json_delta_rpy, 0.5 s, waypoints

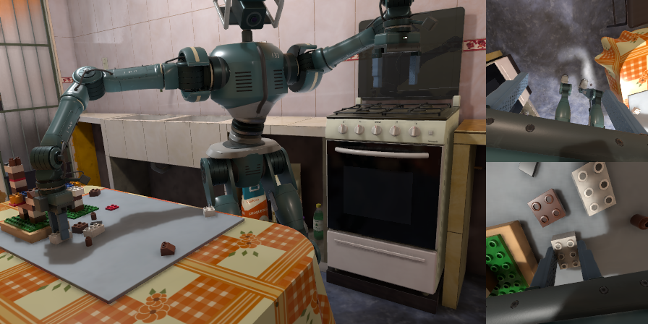R 236 -667 29, 0 -1 -100, 84 55 0, 30. L 515 213 373, 0 0 -100, 0 -100 0, 110. Base. Camera 1267 -522 411, -91 35 -23, 37 93 -6

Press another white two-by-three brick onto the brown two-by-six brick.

{"right": {"position": {"x": -36.7, "y": 16.6, "z": 88.5}, "rotation": {"roll": 0.0, "pitch": 0.0, "yaw": -15.3}, "grip": 0.00}, "left": {"position": {"x": -0.1, "y": 0.1, "z": 0.1}}}
